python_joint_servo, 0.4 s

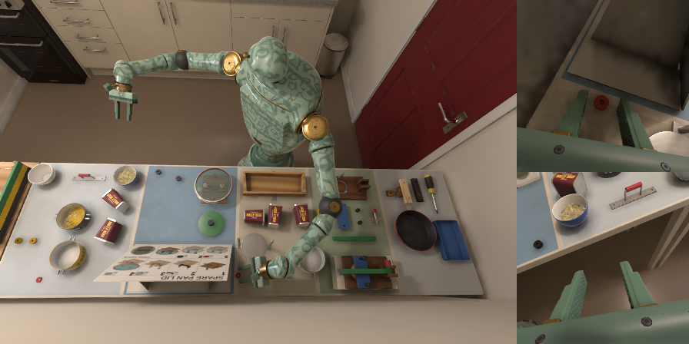R joints 49 65 -21 76 -108 81 -64, 593 -478 152, 61 42 -67, 57 -82 0, 44. L joints 70 57 -69 59 -74 51 -71, 658 422 35, 61 -45 -65, -59 -80 0, 39. Torso joints 297. Base. Camera 677 457 1139, -33 -27 -91, -71 70 5
right.servo_j([0.858, 1.134, -0.364, 1.334, -1.879, 1.408, -1.110])
right.gripper.move(0.044)
left.servo_j([1.217, 0.997, -1.198, 1.036, -1.296, 0.884, -1.231])
left.gripper.move(0.039)
torso.move(0.297)
base.move(0.000, 0.000, 0.000)

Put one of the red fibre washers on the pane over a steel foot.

left.servo_j([1.217, 0.986, -1.199, 1.024, -1.297, 0.883, -1.234])
left.gripper.move(0.035)
